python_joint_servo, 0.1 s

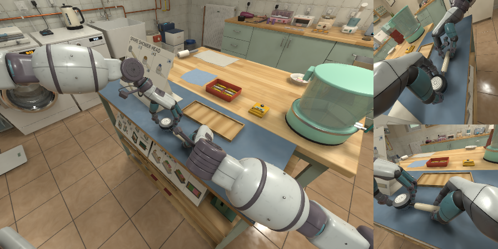R joints 79 21 -74 123 7 -85 116, 610 193 22, 19 61 -77, 95 -30 0, 7, tips 21 38 153, 24 74 155, 9 56 78. L joints 129 72 -111 107 117 -48 -51, 656 323 44, 0 0 -100, -32 95 0, 60, tips 22 -17 153, 34 -97 155, 9 -96 155. Torso joints 362. Base. Head 24 44. Camera 232 33 515, 65 29 -70, 40 -91 0
right.servo_j([1.373, 0.360, -1.290, 2.147, 0.118, -1.483, 2.018])
right.gripper.move(0.007)
right.move_thumb(0.021, 0.038, 0.153)
right.move_index(0.024, 0.074, 0.155)
right.move_middle(0.009, 0.056, 0.078)
left.servo_j([2.259, 1.251, -1.938, 1.865, 2.035, -0.841, -0.883])
left.gripper.move(0.060)
left.move_thumb(0.022, -0.017, 0.153)
left.move_index(0.034, -0.097, 0.155)
left.move_middle(0.009, -0.096, 0.155)
torso.move(0.362)
base.move(0.000, 0.000, 0.000)
head.move(0.417, 0.775)

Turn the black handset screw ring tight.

right.servo_j([1.373, 0.360, -1.291, 2.145, 0.119, -1.479, 2.016])
right.gripper.move(0.000)
right.move_thumb(0.021, 0.052, 0.149)
right.move_index(0.026, 0.061, 0.150)
left.servo_j([2.213, 1.191, -1.887, 1.771, 2.167, -1.006, -1.197])
left.gripper.move(0.045)
left.move_thumb(0.022, -0.029, 0.152)
left.move_index(0.033, -0.094, 0.154)
left.move_middle(0.009, -0.094, 0.153)
head.move(0.416, 0.775)
